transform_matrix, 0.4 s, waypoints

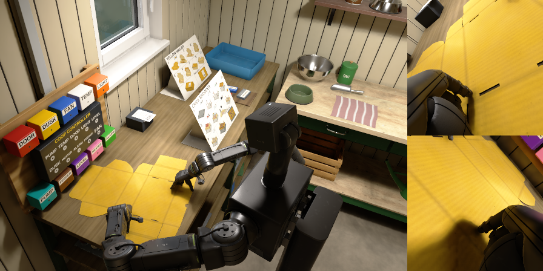R 487 -140 12, 0 0 -100, 87 49 0, 61, tips 12 -10 103, 13 89 104, 5 37 63, -9 34 56, -18 32 51. L 559 138 12, 0 0 -100, -60 80 0, 60, tips 13 10 103, 13 -89 104, 5 -36 62, -9 -34 56, -18 -32 50. Base. Camera -116 712 1210, 39 -66 -64, -83 -55 6
right matrix: -0.486 0.874 0.002 0.487 0.874 0.486 -0.002 -0.140 -0.003 0.001 -1.000 0.012; gripper: 0.061; thumb: 0.012 -0.010 0.103; index: 0.013 0.089 0.104; middle: 0.005 0.037 0.063; ring: -0.009 0.034 0.056; little: -0.018 0.032 0.051
left matrix: -0.799 -0.602 0.001 0.559 -0.602 0.799 0.004 0.138 -0.004 0.003 -1.000 0.012; gripper: 0.060; thumb: 0.013 0.010 0.103; index: 0.013 -0.089 0.104; middle: 0.005 -0.036 0.062; ring: -0.009 -0.034 0.056; little: -0.018 -0.032 0.050
base: 0.000 0.000 0.000

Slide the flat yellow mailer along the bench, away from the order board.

right matrix: -0.339 0.941 0.000 0.434 0.941 0.339 -0.001 -0.116 0.000 0.000 -1.000 0.012; gripper: 0.060; thumb: 0.013 -0.010 0.103; middle: 0.005 0.036 0.063; little: -0.017 0.032 0.051
left matrix: -0.884 -0.467 0.001 0.548 -0.467 0.884 -0.002 0.148 0.000 -0.002 -1.000 0.011; gripper: 0.058; thumb: 0.012 0.010 0.103; index: 0.013 -0.088 0.104
